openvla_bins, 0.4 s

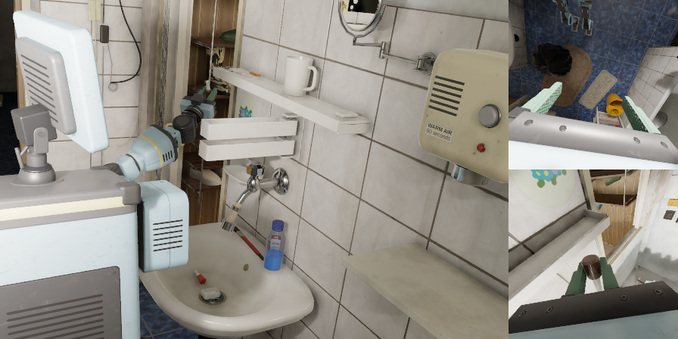R -153 -271 1803, 34 -68 65, -94 -22 26, 25. L -811 -123 1172, -11 93 34, -86 8 -51, 110. Camera 1800, 11 -94 -34

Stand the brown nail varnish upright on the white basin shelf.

165 87 108 104 169 157 52 128 128 128 128 128 128 255
